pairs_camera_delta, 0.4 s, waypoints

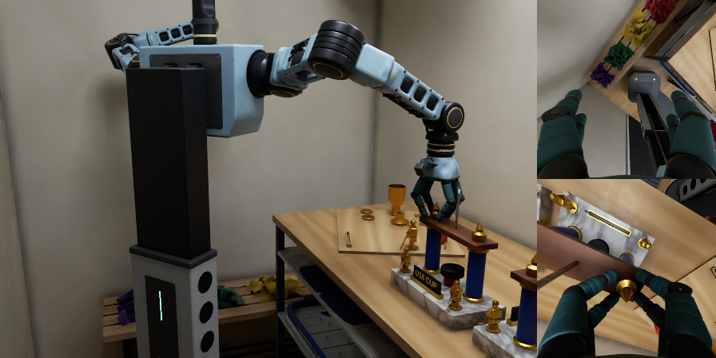R 387 76 1171, 1 97 23, -67 -17 72, 21, tips 18 -19 131, 19 19 131, -19 18 131, -19 -19 131. L -201 -305 1762, 1 97 23, 85 12 -52, 112, tips 19 66 131, 19 -66 131, -19 -66 131, -19 66 131. Base. Camera 534, -1 -97 -23

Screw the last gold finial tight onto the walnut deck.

R: rotation rx=-0.1 ry=-9.0 rz=-2.1 grip=+13 thumb thumb_x=+0 thumb_y=-7 thumb_z=+0 index index_x=+0 index_y=+7 index_z=+0 middle middle_x=+0 middle_y=+7 middle_z=+0 ring ring_x=+0 ring_y=-7 ring_z=+0 | L: position x=+0 y=+0 z=+0 | base forward=+0 left=+0 turn_left=+0.0
